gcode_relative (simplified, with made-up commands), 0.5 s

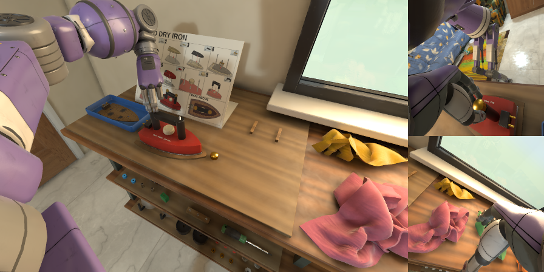R 462 -202 217, 0 0 -100, 100 0 0, 96, tips 15 -12 123, 21 106 124, 4 106 125, -13 107 122. L 426 479 150, 0 0 -100, 55 83 0, 23, tips 15 -26 125, 24 -63 125, 7 -64 125, -11 -43 56. Base. Head 41 43. Camera 175 54 458, 55 48 -68, 65 -76 0

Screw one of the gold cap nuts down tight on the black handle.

T2 G91 G1 X0.4 Y-0.1 Z-0.9 A0.1 B-0.3 C59.1 S32.7
T2 M100 (thumb) 0.1 2.1 -1.1
T2 M100 (index) -1.0 -5.7 0.1
T2 M100 (middle) 0.4 -5.5 -0.2
T2 M100 (ring) 1.1 2.2 9.3
